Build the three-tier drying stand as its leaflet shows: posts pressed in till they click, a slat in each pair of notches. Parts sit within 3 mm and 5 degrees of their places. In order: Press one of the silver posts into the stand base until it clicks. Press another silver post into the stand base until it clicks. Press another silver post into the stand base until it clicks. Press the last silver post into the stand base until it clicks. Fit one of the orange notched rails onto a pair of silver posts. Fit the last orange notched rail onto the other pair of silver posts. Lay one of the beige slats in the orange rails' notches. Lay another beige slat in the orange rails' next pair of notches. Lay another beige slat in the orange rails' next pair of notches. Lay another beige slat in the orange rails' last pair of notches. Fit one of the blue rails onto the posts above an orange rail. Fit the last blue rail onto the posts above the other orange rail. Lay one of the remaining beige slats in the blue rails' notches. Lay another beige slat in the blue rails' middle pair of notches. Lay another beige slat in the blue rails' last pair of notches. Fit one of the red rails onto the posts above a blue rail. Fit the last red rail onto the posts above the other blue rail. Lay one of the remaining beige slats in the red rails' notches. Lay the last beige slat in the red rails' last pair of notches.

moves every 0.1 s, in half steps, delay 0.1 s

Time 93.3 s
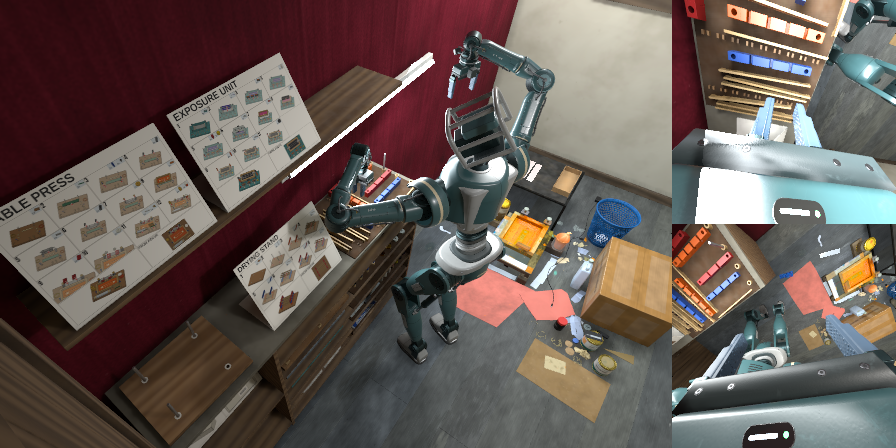C548 R631734651500600501585500553110e695706622 L521804573500600501579500439028e499766503

hold
hold
hold
hold
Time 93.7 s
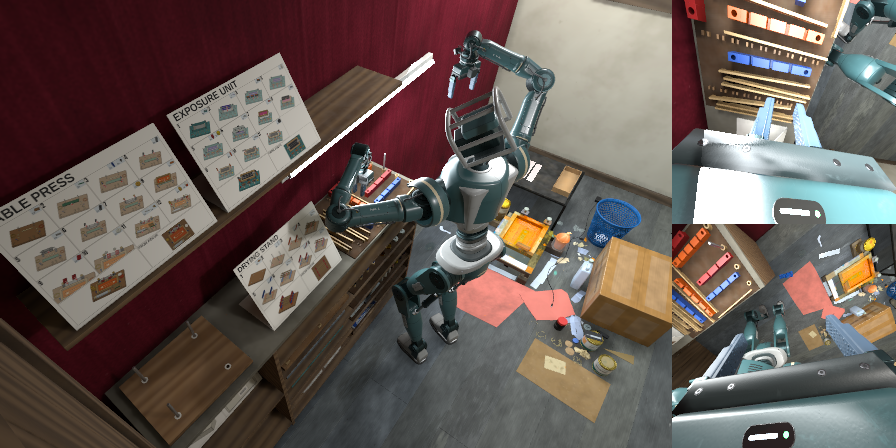C548 R631734651500600501585499553110e695706623 L521804573500600501579500439028e499766503

L507500515
L513500534
L523502561
L532504583
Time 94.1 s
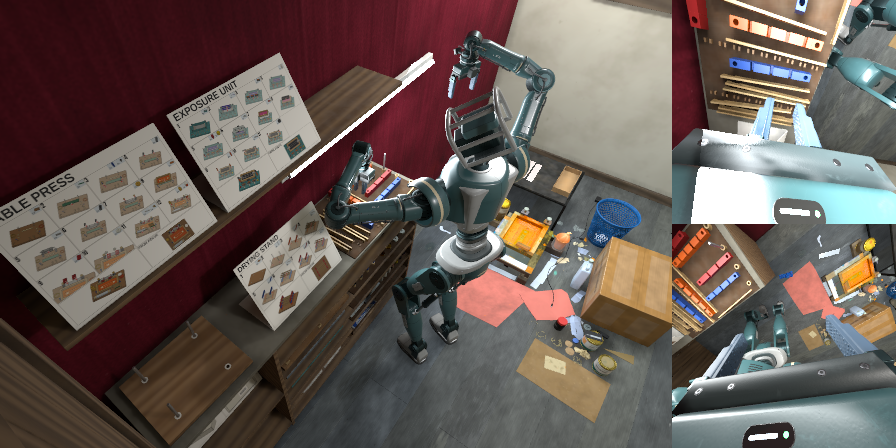C548 R631734651500600501585499553110e695706623 L523804578500600501579500439028e499766507

L542508606
L547512617
L550520622
L550530624e532502626
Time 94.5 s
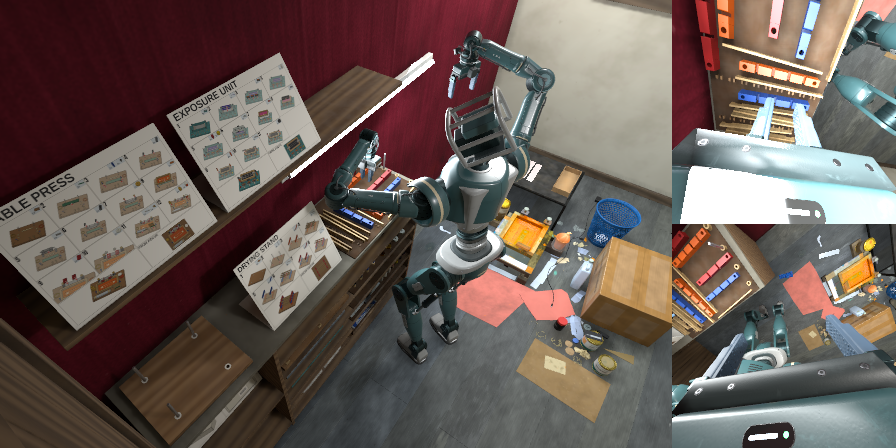C548 R631734651500600501585499553110e695706623 L532806600500600500579500439028e498766531

L550534622
L550532620
L550528622
L551524626
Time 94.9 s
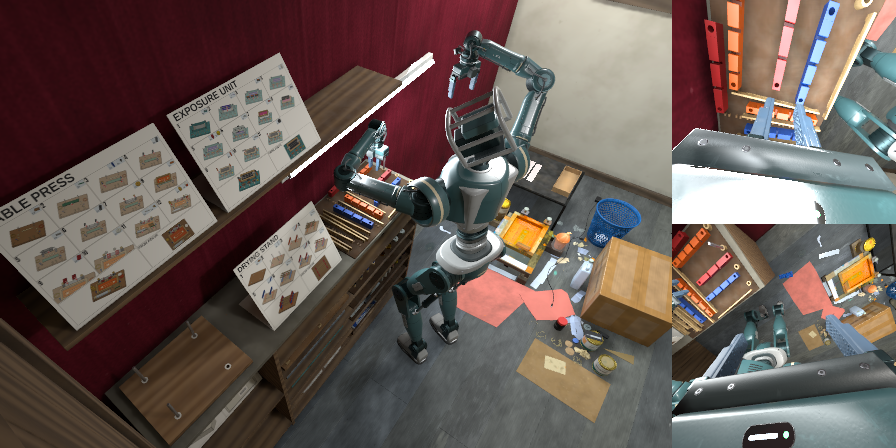C548 R631734651500600501585499553110e695706623 L542813626500600499579500439028e507767557

L551520626502500500500
L550520622
L543520609
L536518595
